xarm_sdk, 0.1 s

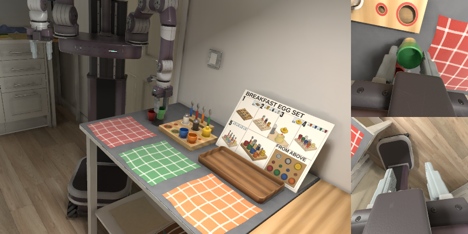R 327 -222 1116, 0 1 -100, 0 -100 -1, 55. L 339 339 907, -1 0 -100, 61 -79 0, 43. Base. Camera 1655 275 1474, -90 10 -42, 6 99 11
right.set_servo_cartesian([326.9, -222.2, 1116.1, -179.6, 0.1, 0.2])
right.set_gripper_position(499)
left.set_servo_cartesian([339.3, 339.2, 906.7, -179.8, 0.2, 37.6])
left.set_gripper_position(393)
base.move(0.0, 0.0, 0.0)

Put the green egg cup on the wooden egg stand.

right.set_servo_cartesian([327.4, -221.8, 1116.0, -179.6, 0.1, 0.2])
left.set_servo_cartesian([363.9, 363.8, 908.7, -180.3, 0.3, 37.6])
left.set_gripper_position(305)
base.move(0.0, 0.1, 0.0)
